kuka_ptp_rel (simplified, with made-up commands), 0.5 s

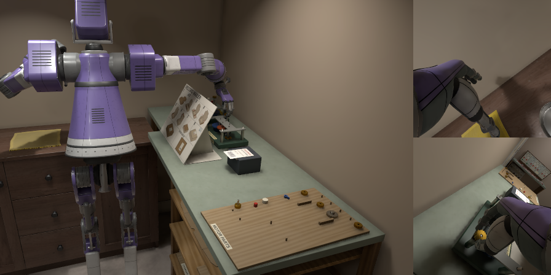R joints 107 80 -122 60 83 -97 145, 242 -671 109, 0 -1 -100, -97 -25 0, 16, tips 13 32 124, 25 62 125, 6 64 125, -10 43 55. L joints 68 42 -41 116 44 -98 48, 496 175 245, 0 0 -100, -100 0 0, 96, tips 15 12 123, 21 -106 124, 4 -106 125, -13 -107 122. Torso joints 515. Base. Camera -1455 -59 725, 88 -26 -39, -27 -96 4

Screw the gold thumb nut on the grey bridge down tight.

R: PTP_REL {A1 1.02, A2 2.37, A3 0.61, A4 5.30, A5 -4.68, A6 0.88, A7 -2.64}
R: GRIP(21.9)
R: SET_thumb({thumb_x -10.9, thumb_y -28.2, thumb_z 10.3})
R: SET_index({index_x 3.9, index_y 16.4, index_z 4.5})
R: SET_middle({middle_x 0.0, middle_y 15.6, middle_z 6.2})
L: PTP_REL {A1 0.04, A2 -0.08, A3 -0.05, A4 -0.09, A5 -0.04, A6 -0.01, A7 -0.02}
